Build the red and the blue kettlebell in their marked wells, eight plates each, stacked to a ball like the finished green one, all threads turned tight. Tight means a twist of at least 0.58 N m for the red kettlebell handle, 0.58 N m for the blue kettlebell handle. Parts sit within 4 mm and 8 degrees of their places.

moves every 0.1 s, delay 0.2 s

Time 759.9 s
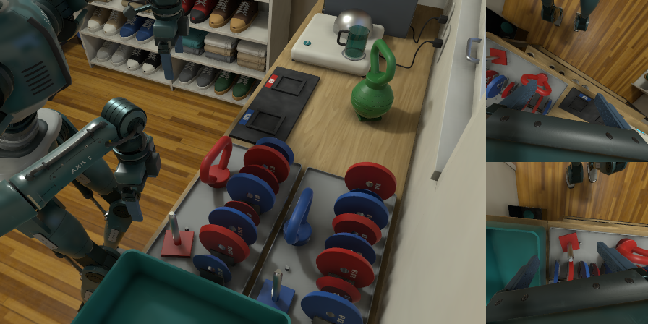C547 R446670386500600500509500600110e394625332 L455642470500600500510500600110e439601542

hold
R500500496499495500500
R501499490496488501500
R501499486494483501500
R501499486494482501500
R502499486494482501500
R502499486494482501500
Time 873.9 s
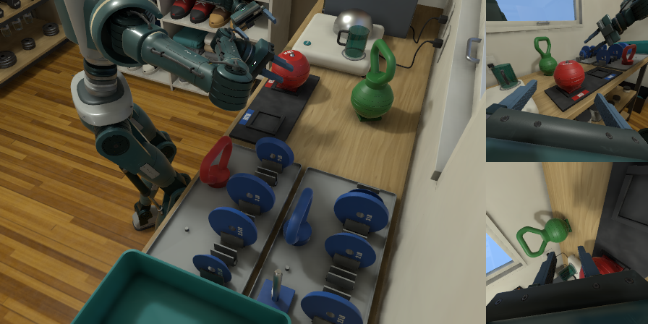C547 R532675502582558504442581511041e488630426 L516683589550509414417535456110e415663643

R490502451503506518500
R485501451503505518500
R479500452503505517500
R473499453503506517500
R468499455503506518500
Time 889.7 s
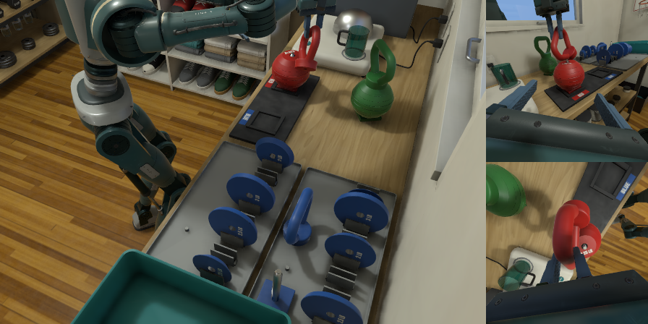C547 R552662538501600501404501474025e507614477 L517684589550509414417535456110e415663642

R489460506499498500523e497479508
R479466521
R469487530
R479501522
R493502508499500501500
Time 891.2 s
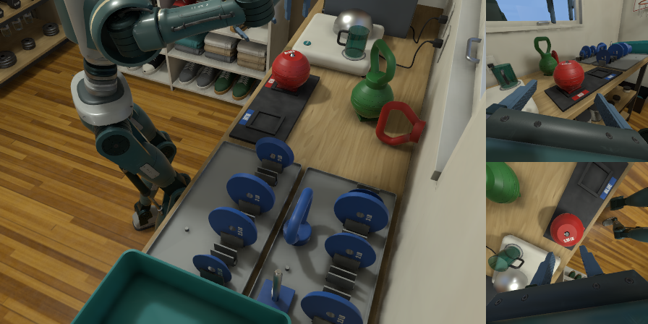C547 R540650547501600500405501469048e506608481 L516683589550509414417535456110e415663642

hold
hold
hold
hold
hold
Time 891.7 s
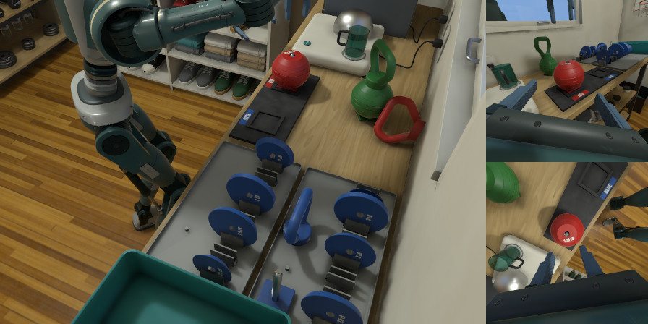C547 R540650547501600500405501469048e506608481 L516683589550509414417535456110e415663643

hold
R506506495503502498500
R513513488506504496500
R518518482508506495500
R520519481509507495497
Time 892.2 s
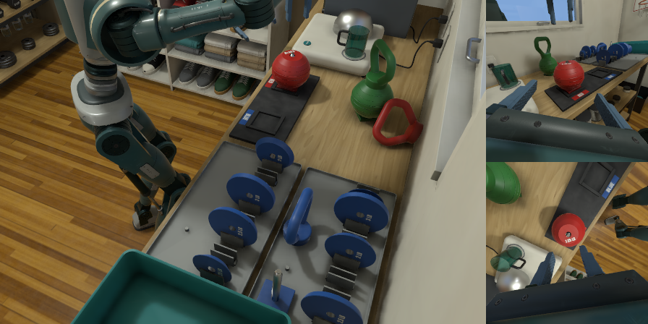C547 R542652545503600504404505472048e506610476 L516683589550509414418535456110e415663643

R523521479511508493500
R525523477512509492500e496514462
R527525474513509492500
R528525474512510491500
R527526473512511491500
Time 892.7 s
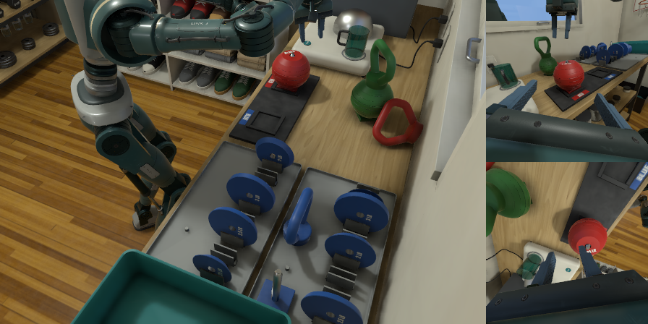C547 R555664533518596523403521488045e505618457 L516683589550509414417535456110e415663643

R526525473512510491500
R526524472512510491497
R526524472511511491500
R525524472511512491500
R524524471511512491500e487511479
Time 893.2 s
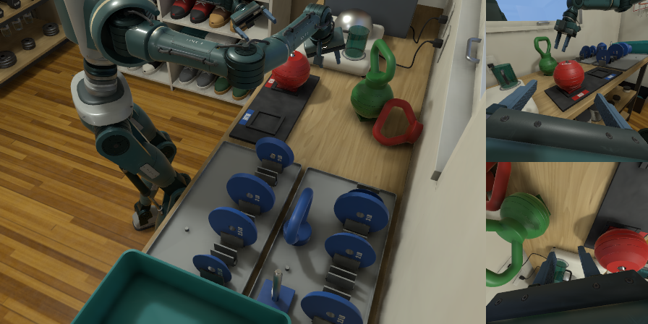C547 R569677519538585537408536513042e499628441 L516683589550509414417535456110e415663643

R523523469511512490500
R522523467510512491500
R522522466509513492500
R522519466509514492500
R521516464509515493500
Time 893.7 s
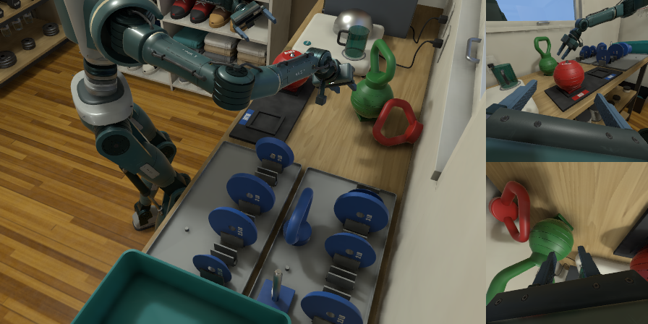C547 R581690502560569540420545541042e492634432 L516683589550509414417535456110e415663642

R519513463508515494500
R518511466506516496500
R517509471506517498500
R514507481505518500500
R511505488503518501500
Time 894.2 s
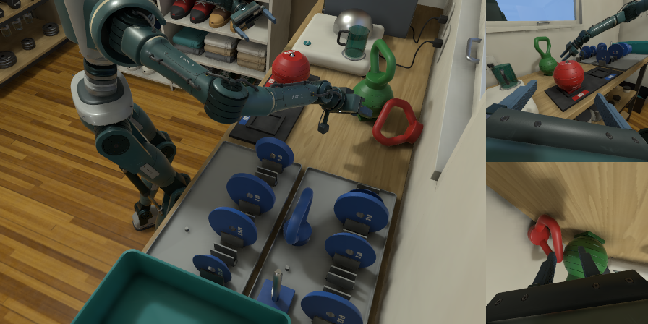C547 R591697484576558530440544567042e489640430 L516683589550509414417535456110e415663642

R506503495501511500500
R502501498500504500500
R500500499500501500500
hold
hold
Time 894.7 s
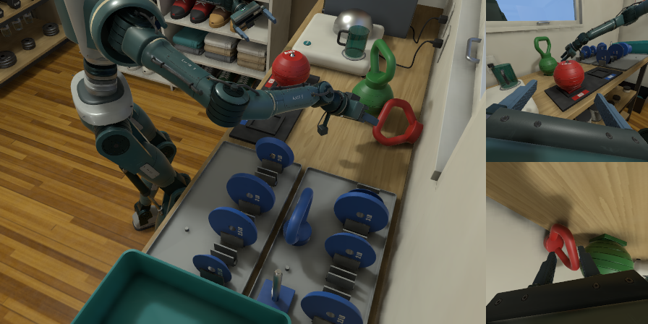C547 R594698481579558518452542577042e490644432 L516683589550509414417535456110e415662642

hold
hold
R506505506498500500500
R512511512497500499500
R518515512497500499500
R520516507
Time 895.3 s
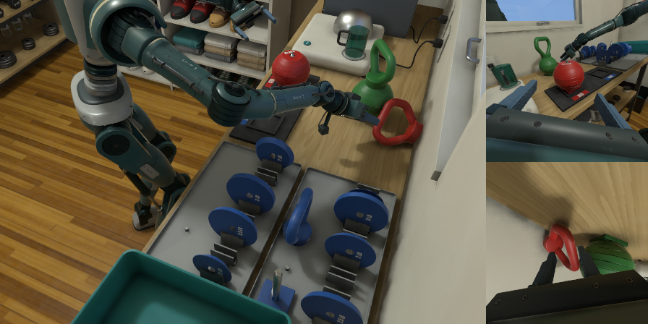C547 R596700483580558517452544576042e492646436 L516683589550509414418535456110e415663642

R522516505
R521516505e513504530
R517513504
R512508502
R506504500
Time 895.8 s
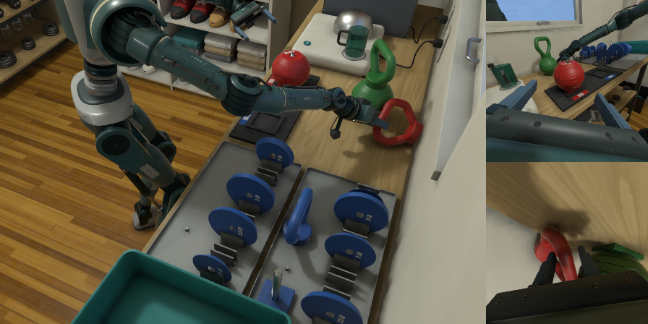C547 R607708487580558516452545576042e499649450 L516683589550509414417535456110e415663642

hold
hold
R500500500500500500460
R500500500500500500460
R500500500500500500460
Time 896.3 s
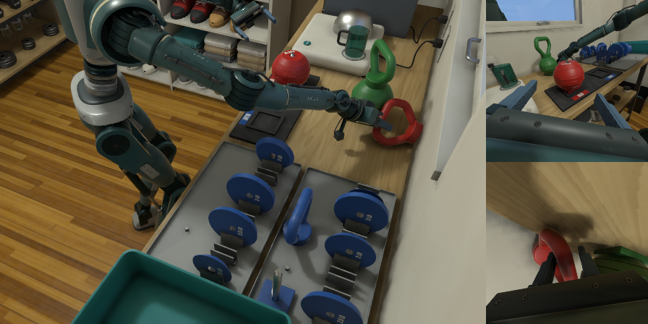C547 R609709487580558516453545576039e499650453 L516683589550509414417535456110e415663642

hold
hold
hold
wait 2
R494495496
R489488491
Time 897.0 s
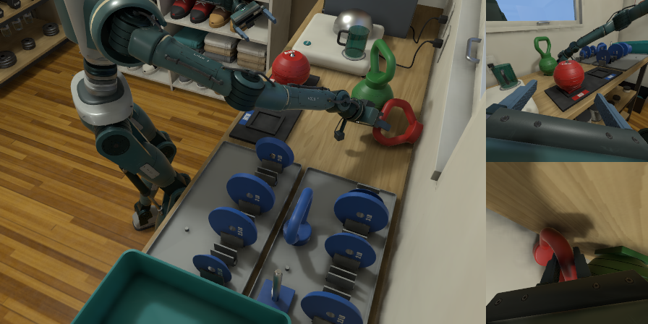C547 R609709486580558516453545576025e499649453 L516683589550509414417535456110e415663642

R484478484
R482469480501501499500
R480470482503503505500
R477476486506504512500
R472476492507503516500
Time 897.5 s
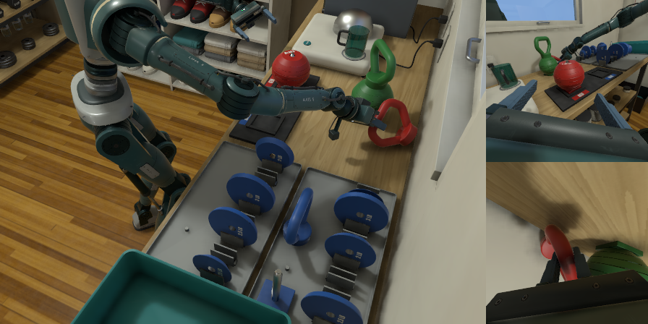C547 R601702479577562516451542577025e494644438 L516683589550509414417535456110e415663642

R469478496508502517500
R468480501508501516500
R468483503508500516500
R468483504508500517500
R469482505508500517500
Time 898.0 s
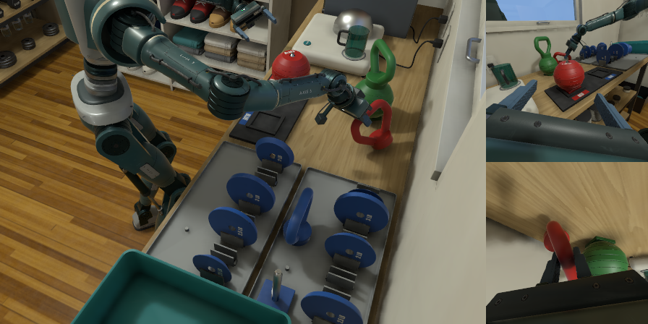C547 R585694477554581523445514582025e490636429 L516683589550509414417535456110e415663642

R470483505508500516500
R470484506509499516500
R471484506509499516500e497492495
R472484507509500516500
R473486507508500516500
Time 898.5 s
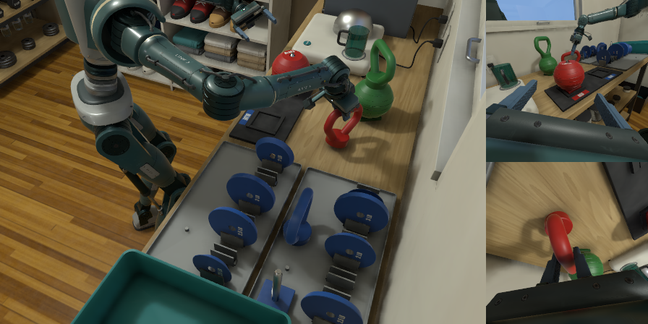C547 R568690479525590535444484581025e487633426 L516683589550509414417535456110e415663642

R475488507508500516500
R478490506509500516500
R481494506509500517500
R485498505509500518500
R490501504508500517500
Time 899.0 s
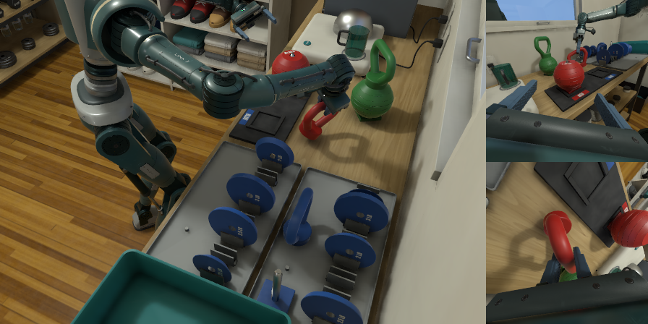C547 R556687482497588547453457577025e488633427 L516683589550509414417535456110e415663643

R495500502506500510500
hold
hold
R499494499501501501500
hold
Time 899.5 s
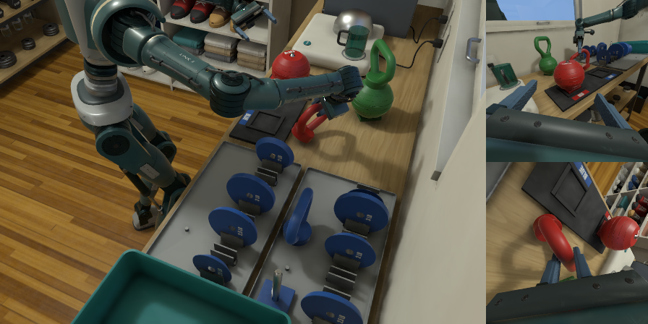C547 R553689483484583554461445573025e491635430 L516683589550509414417535456110e415663643

R500495499501500501500
R505493497
R511491495
R512494494
R507499495501500499500
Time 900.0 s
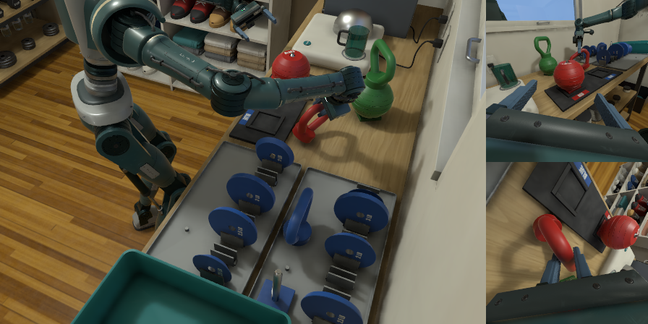C547 R556688482483583554461444573025e493635433 L516683589550509414417535456110e415663643

R497500496502500494500
R488497496503500488500
R483497495504500485500
R482498495504500485500
R483499495504500485500
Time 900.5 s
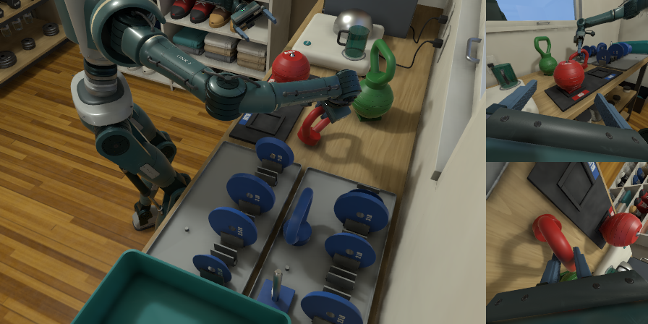C547 R554689480496582557453448571025e485635424 L516683589550509414417535456110e415663643

R483500495504500485500
R483502495504500484500
R485502496503500486500
R490502497501500492500
hold
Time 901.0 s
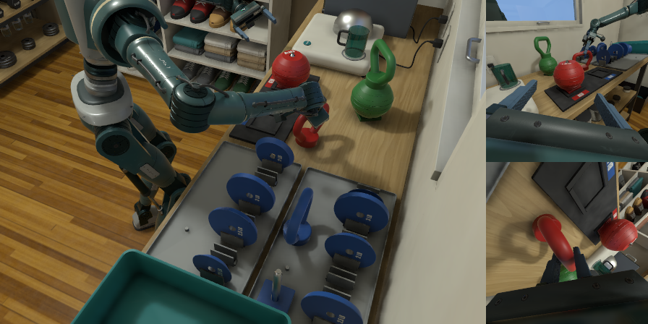C547 R546691478520575563439459568025e470629411 L516683589550509414417535456110e415663643

hold
hold
R499502500499499500523
hold
hold
hold
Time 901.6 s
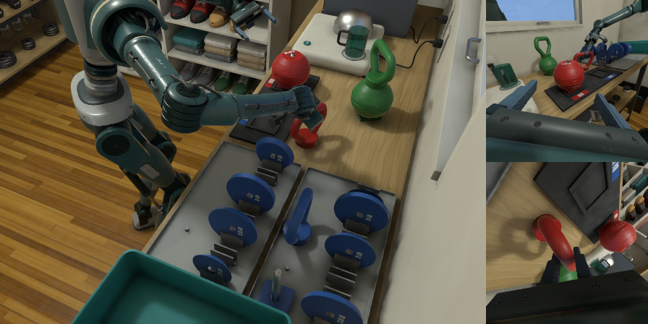C547 R545691478522574563438461568034e469629410 L516683589550509414417535456110e415663643

R499499499
R498492495
R497484491
R496477489
R496473490499500500500
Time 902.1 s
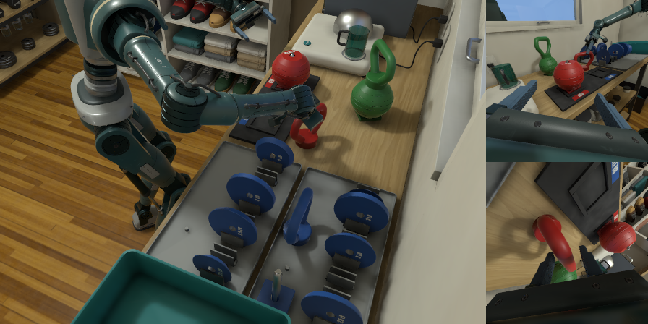C547 R545689477522575563438461568048e467627409 L516683589550509414417535456110e415663643

R501477493494498502500
R506485497488496505500
R514494503485496506500
R518500508484497505500
R516501511484497505500e533508524
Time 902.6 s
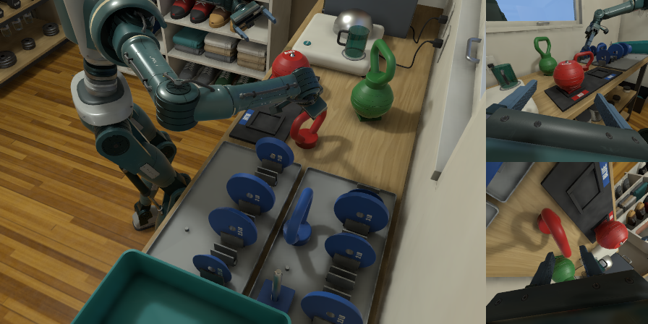C547 R545679473516582555437466570048e471628411 L516683589550509414417535456110e415663643

R511500510484498505500
R506498508484498504500
R500498506484497503500
R496498502484497503500
R493500500483497503500
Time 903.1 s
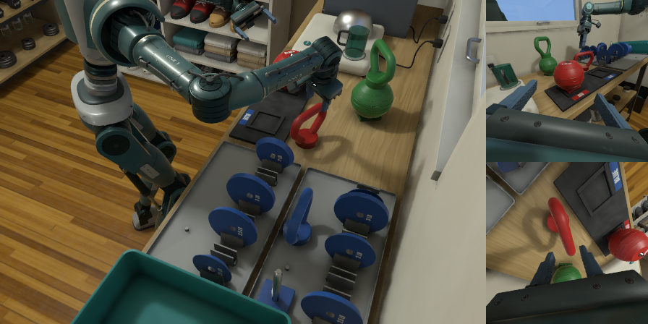C547 R551679478507595529436482574048e485631423 L516683589550509414417535456110e415663642

R493505497483497503500
R494509496485497503500
R497508497491499502500
hold
hold
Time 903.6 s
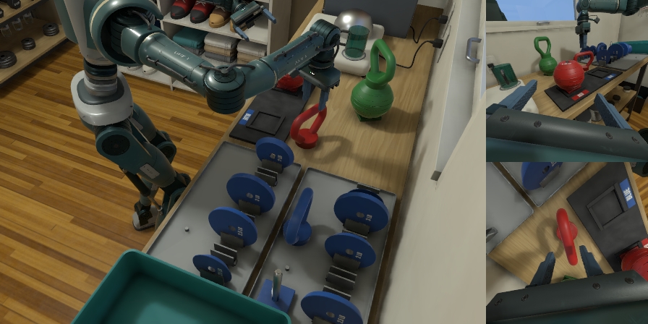C547 R548681477500600501432499573048e490631429 L516683589550509414417535456110e415663642

hold
R498519503500499500500
R497536506
R498539504
R500530501
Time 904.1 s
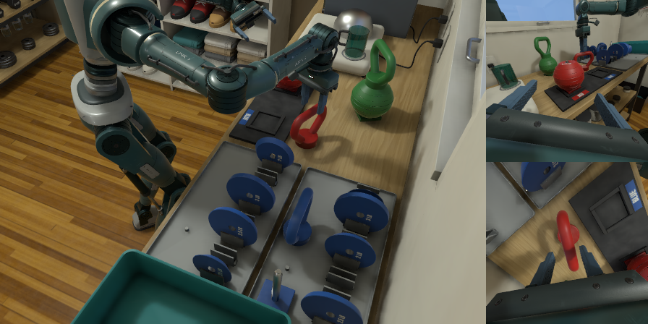C547 R548688478500600500432500573048e490633429 L516683589550509414417535456110e415663642

R499517500
hold
hold
R500500500500500500460
R501500500500500500460
R500500500500500500460
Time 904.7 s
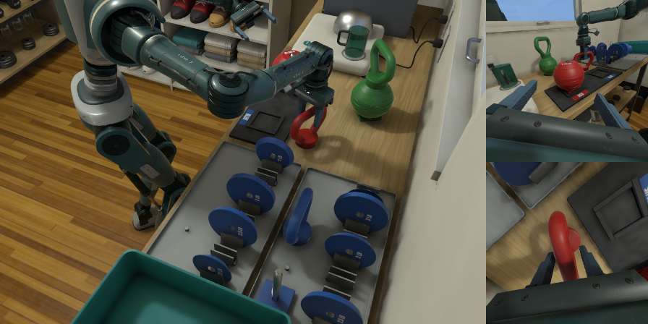C547 R547697479500600500432500573048e490636430 L516683589550509414417535456110e415663642

R500500500500500500462
hold
hold
hold
hold
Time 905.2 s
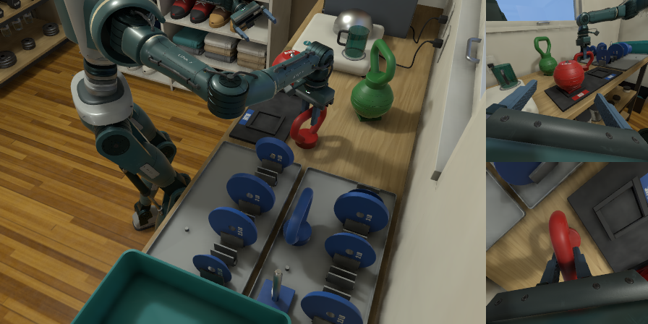C547 R548697479500600500432500573024e490636430 L516683589550509414417535456110e415663642

R500489501
R500477501
R501461501e500487498
R499451503502501499500e501482498
R494447509507503503500
R488453516512505507500
R481460528515507510500
